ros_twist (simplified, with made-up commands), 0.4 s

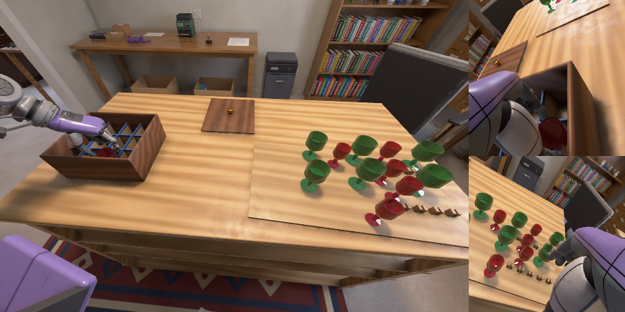R 345 -340 290, 0 0 -100, 100 0 0, 96, tips 15 -12 123, 21 106 124, 4 106 125, -13 107 122. L 368 508 90, 0 0 -100, -67 74 0, 29, tips 15 -17 125, 15 -77 126, 6 -44 73, -10 -40 65. Base. Head 20 48. Camera 171 27 459, 63 23 -74, 34 -94 0

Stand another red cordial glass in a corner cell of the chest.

right_twist: {linear: {x: 0.000, y: 0.000, z: 0.000}, angular: {x: 0.00, y: 0.00, z: 0.00}}
right_gripper: {position: 0.096}
right_thumb: {thumb_x: 0.000, thumb_y: 0.000, thumb_z: 0.000}
right_index: {index_x: 0.000, index_y: 0.000, index_z: 0.000}
right_middle: {middle_x: 0.000, middle_y: 0.000, middle_z: 0.000}
right_ring: {ring_x: 0.000, ring_y: 0.000, ring_z: 0.000}
left_twist: {linear: {x: 0.002, y: -0.006, z: 0.052}, angular: {x: 0.00, y: 0.00, z: -0.02}}
left_gripper: {position: 0.031}
left_thumb: {thumb_x: 0.000, thumb_y: 0.005, thumb_z: 0.000}
left_index: {index_x: 0.000, index_y: -0.005, index_z: 0.000}
left_middle: {middle_x: 0.000, middle_y: 0.000, middle_z: 0.000}
left_ring: {ring_x: 0.000, ring_y: 0.000, ring_z: 0.000}
cmd_vel: {linear: {x: 0.000, y: 0.000}, angular: {z: 0.000}}
head: {pan: 0.00, tilt: 0.00}
